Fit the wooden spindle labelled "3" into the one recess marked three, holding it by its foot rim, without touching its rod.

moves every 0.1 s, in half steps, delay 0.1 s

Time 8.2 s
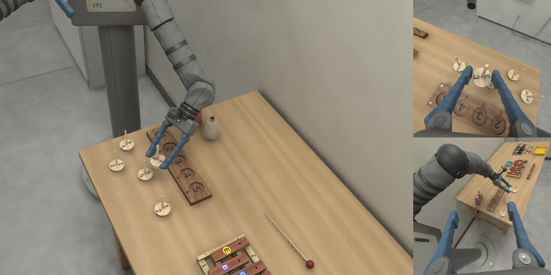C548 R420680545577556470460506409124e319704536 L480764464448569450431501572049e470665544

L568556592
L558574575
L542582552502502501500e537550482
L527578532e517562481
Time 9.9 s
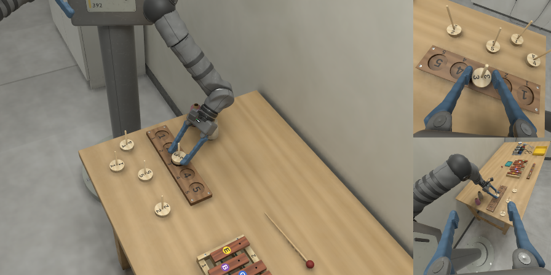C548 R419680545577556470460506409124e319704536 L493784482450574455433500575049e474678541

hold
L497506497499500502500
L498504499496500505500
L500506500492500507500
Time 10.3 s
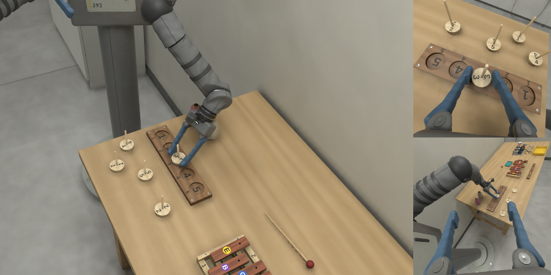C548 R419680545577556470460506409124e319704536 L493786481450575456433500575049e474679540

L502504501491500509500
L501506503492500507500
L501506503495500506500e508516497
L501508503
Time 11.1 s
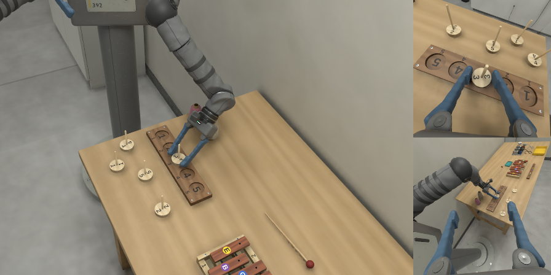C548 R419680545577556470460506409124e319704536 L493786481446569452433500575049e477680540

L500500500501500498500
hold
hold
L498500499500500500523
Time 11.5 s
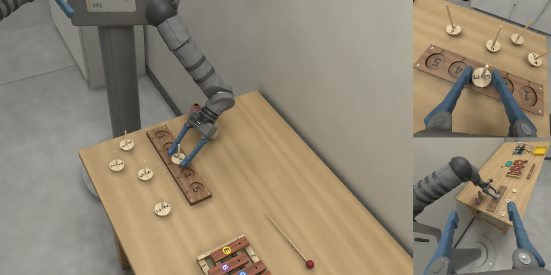C548 R420680545577556470460506409124e319704536 L493786481447570452433500574049e477680540

hold
hold
hold
hold
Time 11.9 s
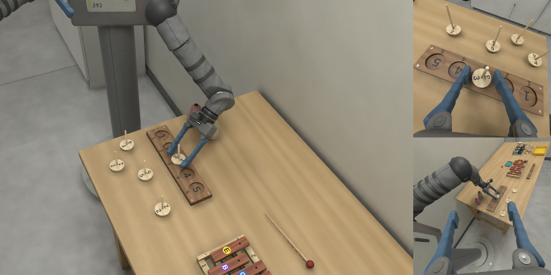C548 R420680545577556470460506409124e319704536 L493786481447570452433500574072e477680540

hold
L498496499
L494482495
L487462490
L480436482
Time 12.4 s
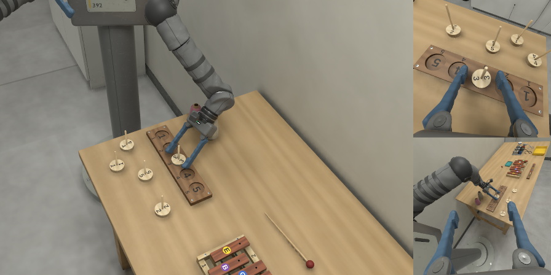C548 R420680545577556470460506409124e319704536 L492785481447570452433500574072e476679540

L472414474
L466396469e457434522
L463392466e456434524
L465402466e463442523
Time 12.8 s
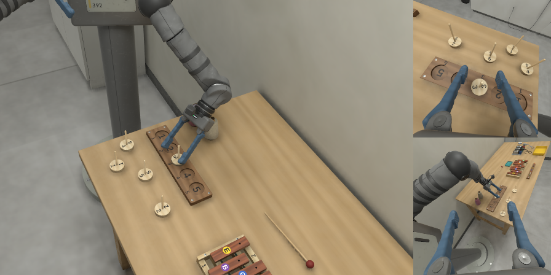C548 R420680545577556470460506409124e319704536 L488772477447570452433500574072e469670543

L470426473
L481454483
hold
hold
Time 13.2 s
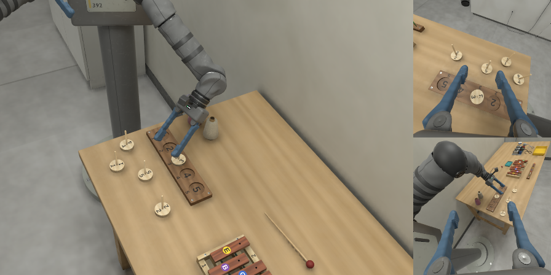C548 R419680545577556470460506409124e319704536 L484760473447570452433500574072e465664545

hold
hold
hold
hold
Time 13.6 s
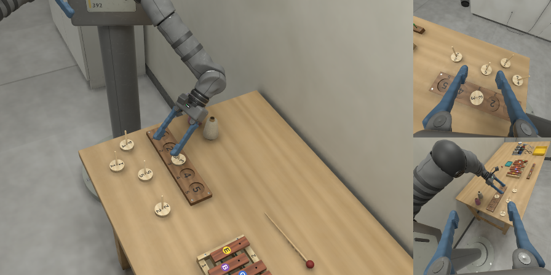C548 R420680545577556470460506409124e319704536 L483760473447570452433500574072e465664546

hold
hold
hold
hold
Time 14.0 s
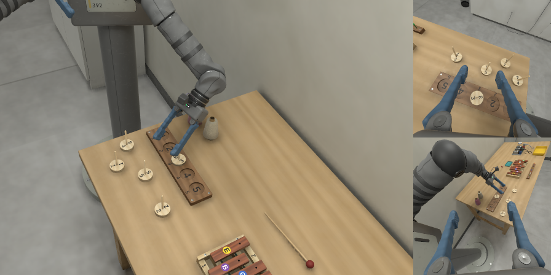C548 R420680545577556470460506409124e319704536 L483760473447570452433500574072e466664545

hold
hold
hold
hold
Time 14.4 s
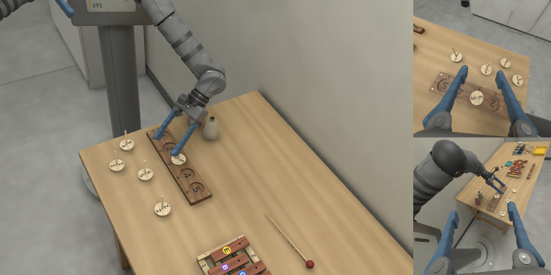C548 R420680545577556470460506409124e319704536 L483760473447570452433500574072e466664545

done
